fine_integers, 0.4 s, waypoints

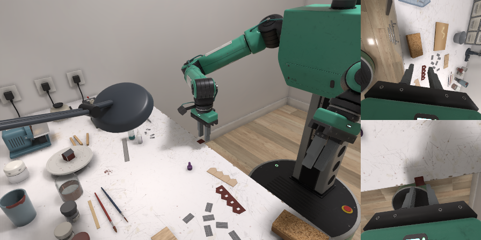R 517 -186 22, 0 -2 -100, 1 -100 2, 29. L 530 244 179, 50 0 -86, 84 -21 49, 38. Camera 998 427 560, -45 -74 -51, -83 55 -7
51724,-18570,2195,31265,158,-5,2907,53045,24380,17876,21440,17239,5756,3776

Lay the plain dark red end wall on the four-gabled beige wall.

51681,-18549,940,31268,159,-14,2907,53035,24364,17879,21437,17229,5750,3776
